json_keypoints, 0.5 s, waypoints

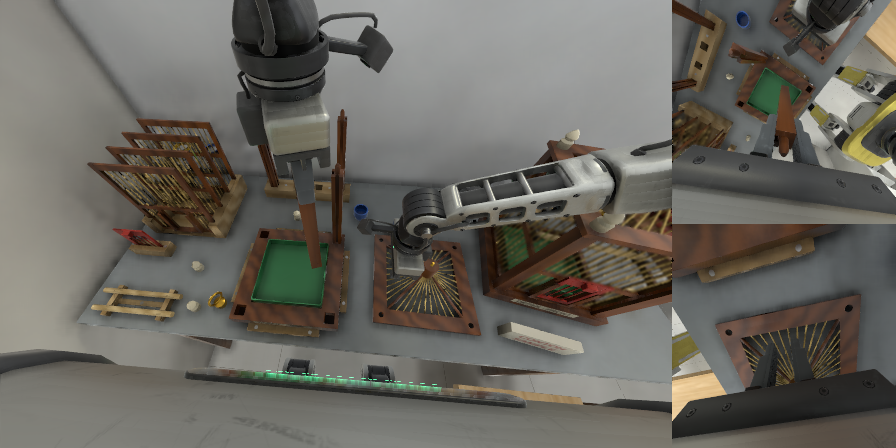R 336 -116 66, 0 0 -100, 100 -2 0, 20. L 314 60 343, 1 1 -100, -95 -32 -1, 22. Base. Head 4 55. Camera 112 5 549, 57 4 -82, 7 -100 0
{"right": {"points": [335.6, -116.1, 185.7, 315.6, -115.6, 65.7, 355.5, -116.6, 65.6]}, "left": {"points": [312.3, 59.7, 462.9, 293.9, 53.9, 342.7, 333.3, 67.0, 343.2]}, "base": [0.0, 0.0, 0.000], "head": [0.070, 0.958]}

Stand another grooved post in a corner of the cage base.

{"right": {"points": [336.2, -116.1, 185.4, 316.0, -115.8, 65.4, 355.8, -116.4, 65.4]}, "left": {"points": [225.2, 28.2, 408.9, 215.6, 28.4, 288.9, 235.6, 28.1, 289.0]}, "base": [-0.2, 0.1, 0.000]}
